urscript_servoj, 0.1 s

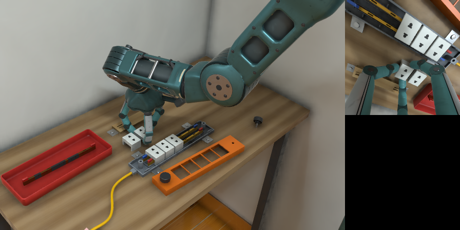R joints -15 21 62 -39 -93 -76, 477 37 24, 0 0 -100, -4 100 0, 34, tips 0 -17 149, 25 14 152, -25 15 152. Torso joints 734. Base. Camera -174 577 733, 57 -56 -61, -67 -74 5
servoj([-0.2673, 0.3612, 1.0874, -0.6780, -1.6214, -1.3194])
rq_move(197)
set_thumb([0.000, -0.017, 0.149])
set_index([0.025, 0.014, 0.152])
set_middle([-0.025, 0.015, 0.152])
set_torso([0.734])
set_base([0.000, 0.000, 0.0000])

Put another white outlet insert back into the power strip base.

servoj([-0.2674, 0.3576, 1.1072, -0.6786, -1.6340, -1.3294])
rq_move(222)
set_thumb([0.000, -0.014, 0.147])
set_index([0.008, 0.004, 0.144])
set_middle([-0.008, 0.005, 0.145])
